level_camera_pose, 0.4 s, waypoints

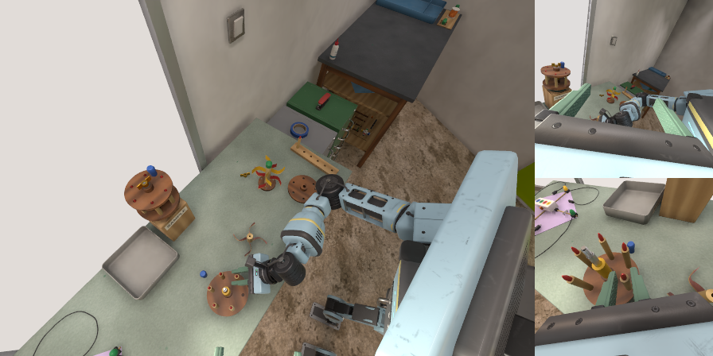R -58 850 125, -76 65 -2, -5 -2 100, 24. L 9 460 -49, 6 11 99, 99 -10 -5, 110. Base. Camera 1757, 4 86 51, 100 -5 0
R486712281424565498495498600024 L502615238506511599599490495110 B500500500

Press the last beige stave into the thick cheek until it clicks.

R487708281424565498495498600024
